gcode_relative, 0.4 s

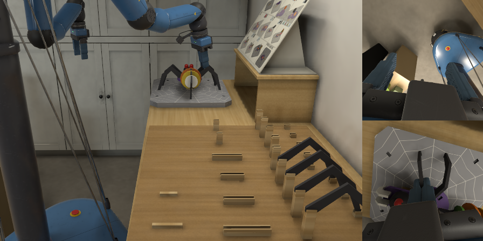R 656 -34 121, 21 -3 -98, -12 -99 0, 5. L 270 420 126, 0 1 -100, 0 -100 -1, 94. Base. Camera -236 -1205 470, 51 77 -38, 84 -55 1

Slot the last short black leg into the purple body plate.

T1 G91 G1 X0.0 Y0.4 Z-8.8 A0.0 B0.0 C0.0 S0.3
